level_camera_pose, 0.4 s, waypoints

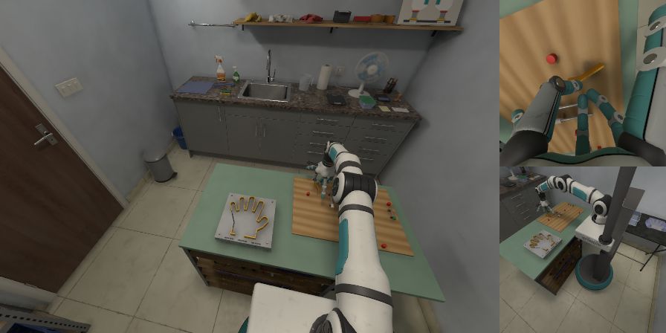R 412 811 700, 0 100 0, 99 0 15, 13, tips 0 -14 146, 112 -37 129, 9 12 147, -8 12 146, -111 -36 131. Base. Head 11 44. Camera 1713, 0 70 72, 100 0 0
R603703425500600500599500515013t500500500i500500500m500500500r500500500l500500500 B500500500 E500500

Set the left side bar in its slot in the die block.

R603713425500600500599500516013i500501501r501499500l498499498
